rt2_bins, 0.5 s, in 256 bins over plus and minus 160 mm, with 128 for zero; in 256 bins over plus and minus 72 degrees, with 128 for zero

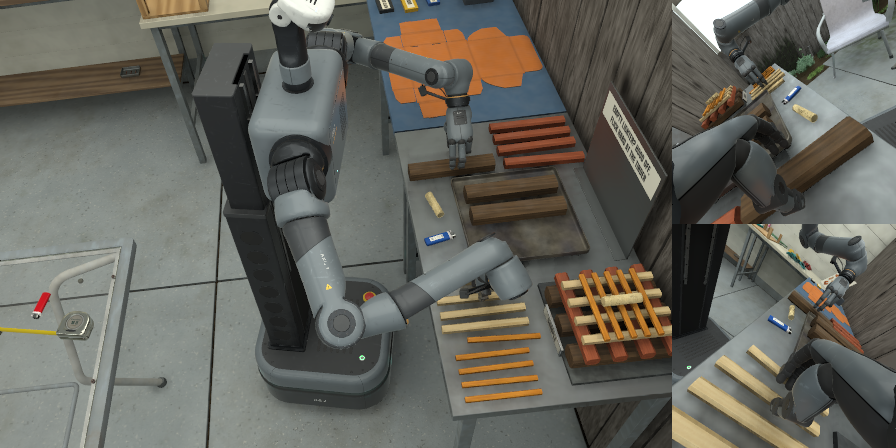R 471 -217 865, 0 0 -100, -21 98 0, 21, tips 17 28 124, 25 66 125, 6 66 125, -13 40 67. L 399 207 887, 1 0 -100, -22 98 0, 65, tips 16 -6 124, 27 -88 124, 6 -88 124, -13 -40 67. Base. Camera 350 -1026 2100, -16 61 -77, 99 14 -9

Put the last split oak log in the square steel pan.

0 128 128 128 128 128 128 196 128 128 128 128 128 128 128 128 128 128 128 128 126 129 116 128 128 129 81 128 128 128 128 128 128 128 128 128 128 128 128 128 128 128
